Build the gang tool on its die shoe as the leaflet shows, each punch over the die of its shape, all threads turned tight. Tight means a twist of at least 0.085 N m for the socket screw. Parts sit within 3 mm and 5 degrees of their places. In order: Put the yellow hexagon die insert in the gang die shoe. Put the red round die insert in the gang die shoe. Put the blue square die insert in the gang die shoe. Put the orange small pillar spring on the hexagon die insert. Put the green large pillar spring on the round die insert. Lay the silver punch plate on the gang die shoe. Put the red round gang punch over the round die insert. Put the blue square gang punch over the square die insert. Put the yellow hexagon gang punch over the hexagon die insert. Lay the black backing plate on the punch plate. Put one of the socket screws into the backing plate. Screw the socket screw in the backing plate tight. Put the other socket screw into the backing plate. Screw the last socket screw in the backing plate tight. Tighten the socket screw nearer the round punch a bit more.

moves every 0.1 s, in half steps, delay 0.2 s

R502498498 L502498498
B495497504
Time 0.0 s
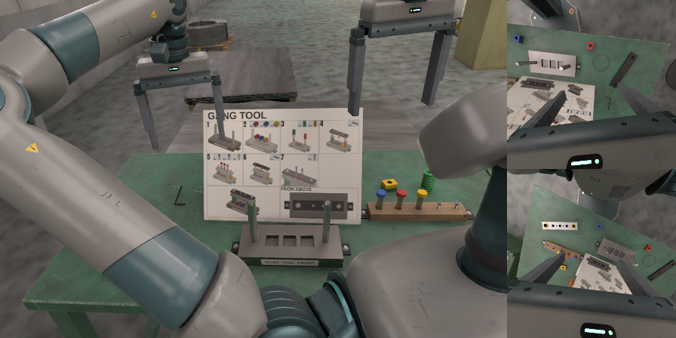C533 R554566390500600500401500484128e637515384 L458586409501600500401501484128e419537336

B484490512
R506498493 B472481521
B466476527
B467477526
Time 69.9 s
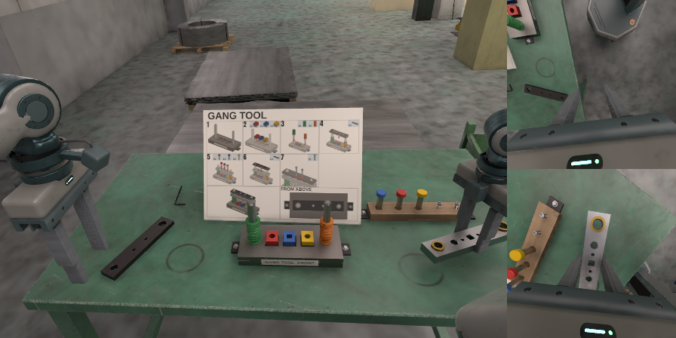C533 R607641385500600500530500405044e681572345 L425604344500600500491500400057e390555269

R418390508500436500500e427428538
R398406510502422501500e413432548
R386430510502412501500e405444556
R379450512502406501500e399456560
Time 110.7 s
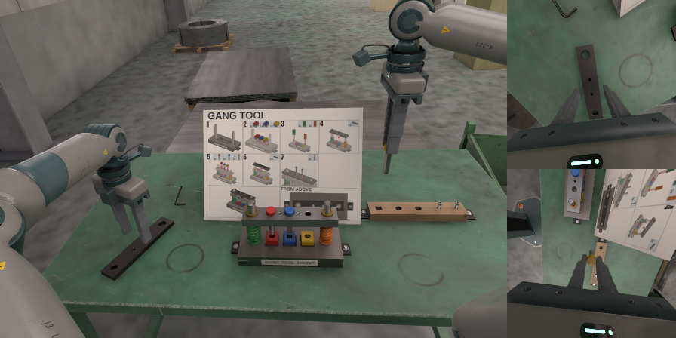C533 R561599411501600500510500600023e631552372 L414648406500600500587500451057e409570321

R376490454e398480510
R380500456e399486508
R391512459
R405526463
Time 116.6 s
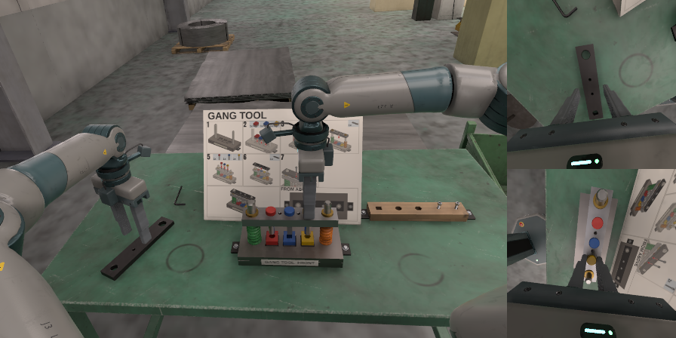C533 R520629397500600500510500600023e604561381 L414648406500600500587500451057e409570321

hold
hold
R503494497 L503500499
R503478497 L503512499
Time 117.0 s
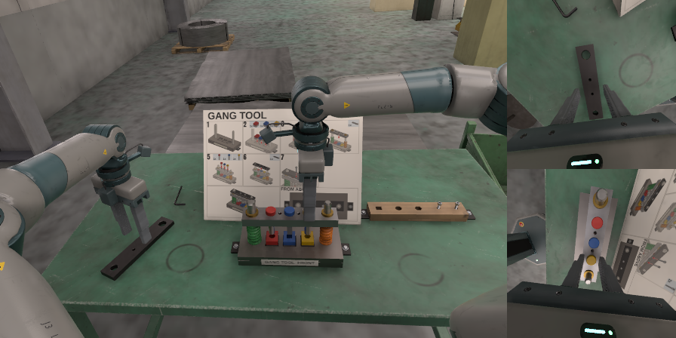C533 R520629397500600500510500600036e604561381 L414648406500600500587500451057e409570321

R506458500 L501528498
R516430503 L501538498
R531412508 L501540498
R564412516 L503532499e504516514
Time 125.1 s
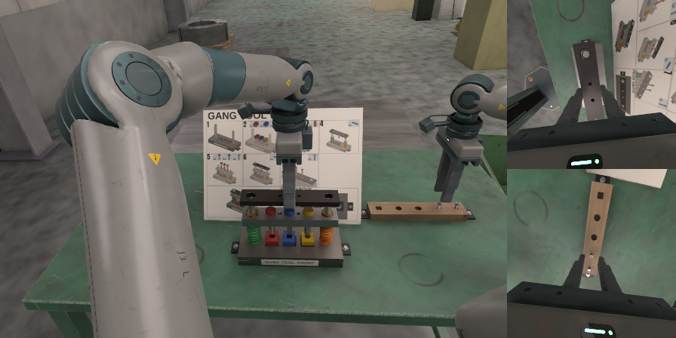C533 R608642421499600500510500600033e669581361 L510620398500600500509500600044e461533330

L499506496
L499506496
L499508496500500500500
L499508496
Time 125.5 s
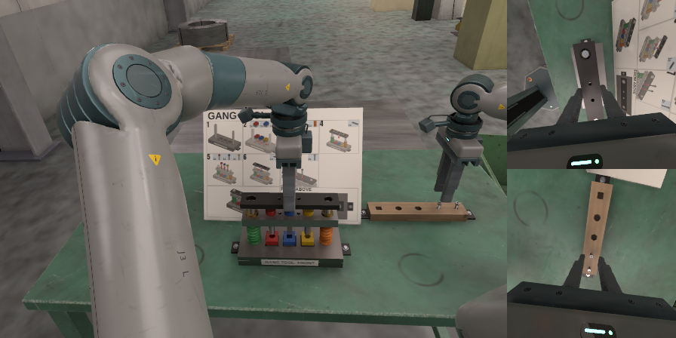C533 R608642421499600500510500600033e669581361 L509622398500600500509500600044e461533330

L499506496
L499506496
L501506498
L501506498
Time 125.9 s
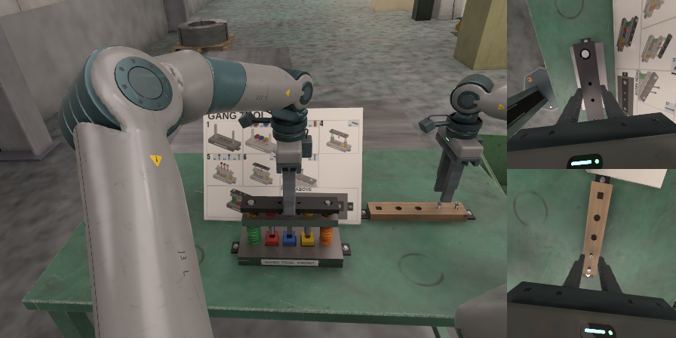C533 R608642421499600500510500600033e669581361 L509624398500600500509500600044e461534331

L501502498
hold
hold
L499492497
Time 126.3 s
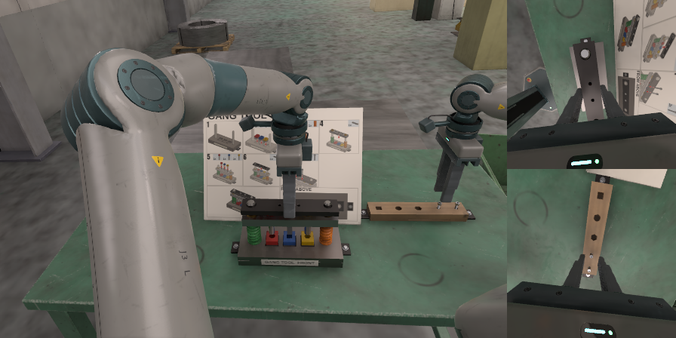C533 R608642421499600500510500600033e669581361 L509626398500600500509500600044e461535331

hold
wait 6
L499498496500500500513
hold
hold
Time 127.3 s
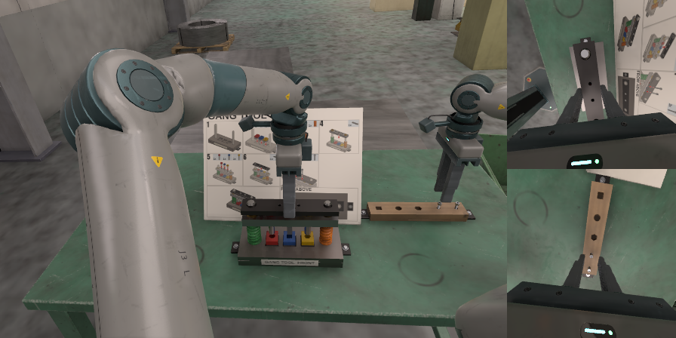C533 R608642421499600500510500600033e669581361 L509626398500600500509500600045e461535331

hold
R498500499 L497498497
R499510497 L499482497
R499522497 L497460497
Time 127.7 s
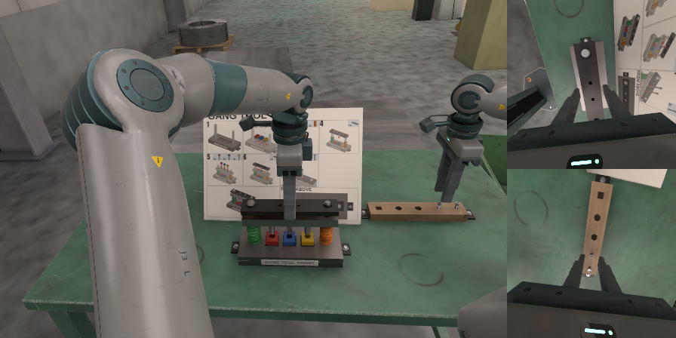C533 R608642421499600500510500600033e669581361 L510626398500600500509500600057e461535331

R499528496 L492430493
R499528497 L483406486
R499522497 L464392474
R499516497 L445390462
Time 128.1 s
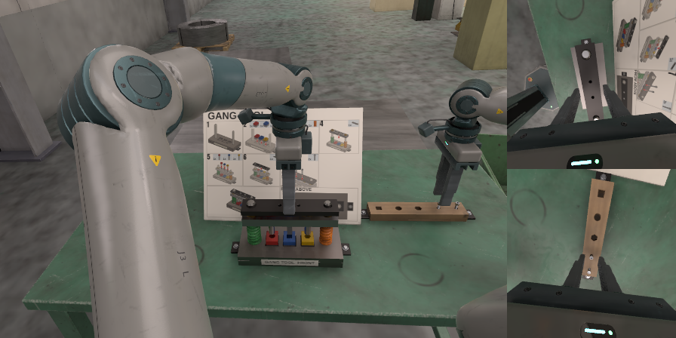C533 R608646421499600500510500600033e670583362 L509618398500600500509500600057e460532328

L423406446
R497500497501500498467 L405428436
L393456428
L386476424e393504433
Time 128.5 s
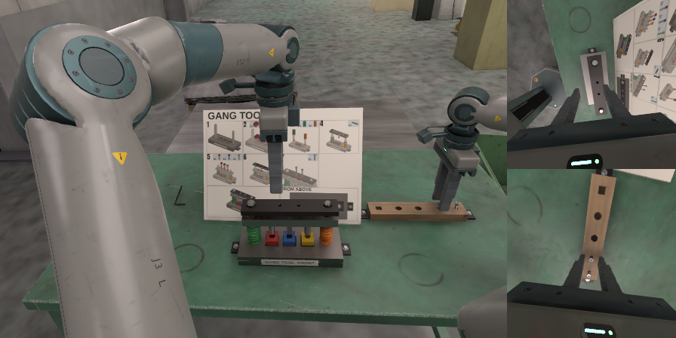C533 R608649421500600500510500600032e670584362 L499601391500600500509500600057e451525317

L384492423e389516433
L382500423
L382504421e390532431
L383506419e390542430
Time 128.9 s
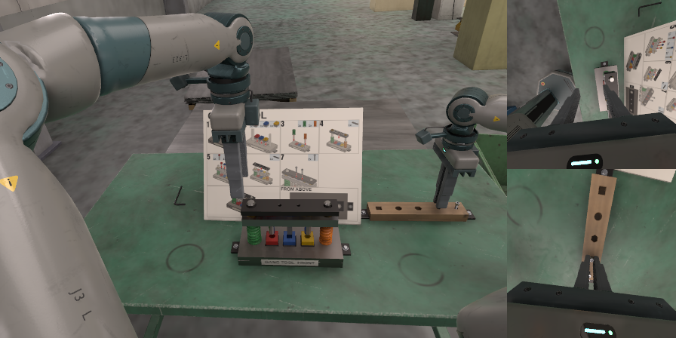C533 R608649421500600500510500600009e670584362 L480597379500600500510500600057e432526304

L382506421
L382508423
L384508423e411554424
R501498498 L388508425e412566426
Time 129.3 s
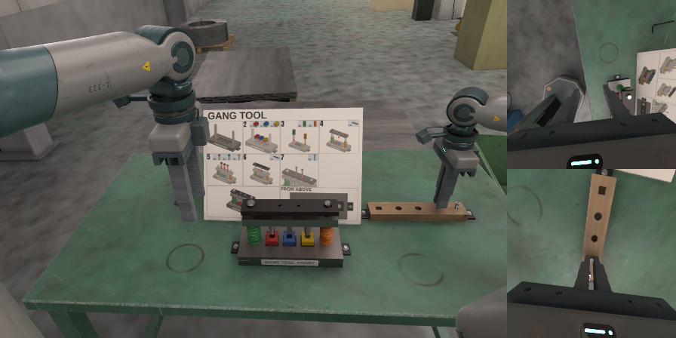C533 R608649421500600500510500600009e670584362 L459598366500600500510500600057e413533291

L393508428
L401508435
L415510444
L428512450
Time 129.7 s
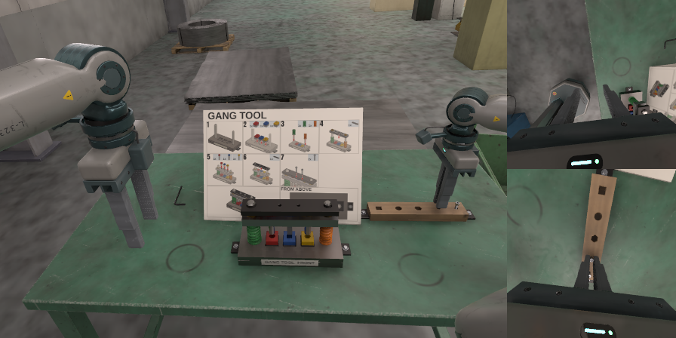C533 R608649421500600500510500600009e670584362 L440600354500600501509499600057e399543277

L442512458
L455512469
L469512478
L483512486
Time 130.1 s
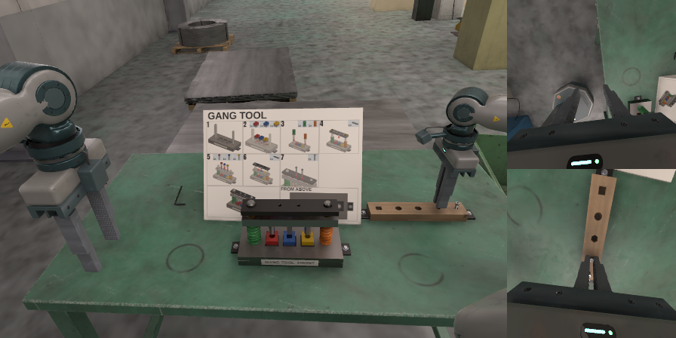C533 R608649421500600500510500600009e670584362 L427602346500600500509500600057e393550269

hold
L497502495
L499500497
hold
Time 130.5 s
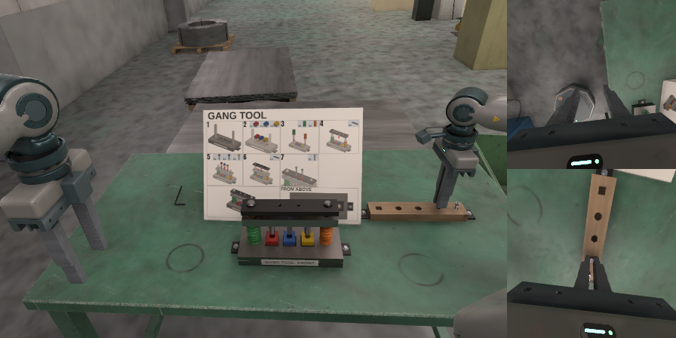C533 R608649421500600500510500600009e670584362 L424604344500600500510500600057e391552267

hold
hold
hold
L503498499
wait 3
R501480498
R499458497
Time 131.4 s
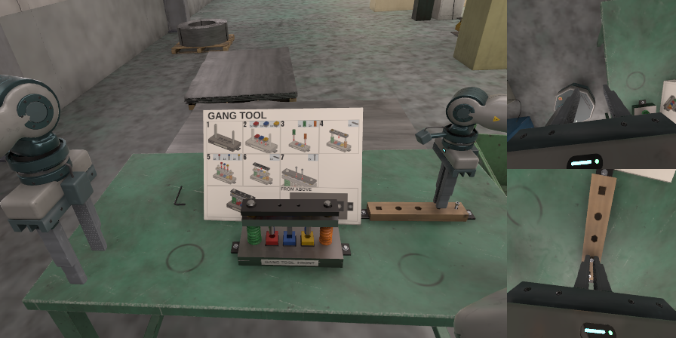C533 R608649421500600500510500600009e670584362 L424604344500600500509500600057e391552267

R495426496500498500500
R491404495500494500500e482458503
R477384493500484500500e473448506
R459376489500470500500e460442513
